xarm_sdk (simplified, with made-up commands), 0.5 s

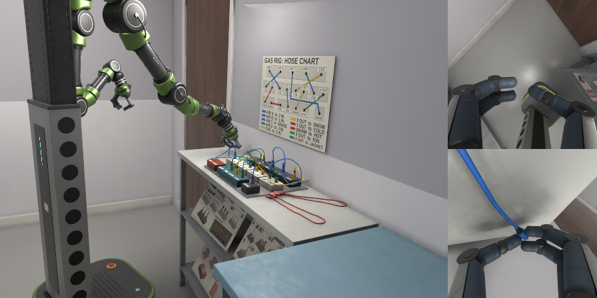R 767 -132 879, 51 37 -77, -17 93 33, 0, tips 0 -9 129, 12 12 131, -12 4 129. L 359 341 1058, 11 33 -94, 48 -84 -24, 16, tips 0 17 130, 12 -16 131, -12 -16 130. Base. Camera -594 -1443 1334, 68 69 -24, 72 -70 3
right.set_servo_cartesian([766.7, -132.1, 878.7, 156.8, 32.7, 177.2])
right.set_gripper_position(3)
right.move_thumb(0.0, -9.3, 128.7)
right.move_index(11.5, 12.2, 131.4)
right.move_middle(-11.5, 4.2, 128.5)
left.set_servo_cartesian([358.6, 341.2, 1057.7, -165.6, -14.3, 26.3])
left.set_gripper_position(108)
left.move_thumb(0.0, 17.1, 129.8)
left.move_index(11.5, -16.0, 130.7)
left.move_middle(-11.5, -16.1, 130.5)
base.move(0.0, 0.0, 0.0)

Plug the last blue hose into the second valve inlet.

right.set_servo_cartesian([745.8, -133.3, 935.1, 155.6, 35.2, 178.7])
right.set_gripper_position(2)
right.move_thumb(0.0, -6.1, 127.1)
right.move_index(11.5, 4.8, 127.1)
right.move_middle(-11.5, 4.3, 128.4)
left.set_servo_cartesian([358.2, 341.2, 1057.9, -165.6, -14.4, 26.3])
left.set_gripper_position(109)
left.move_thumb(0.0, 17.6, 130.0)
left.move_index(11.5, -15.5, 131.1)
left.move_middle(-11.5, -15.3, 130.9)
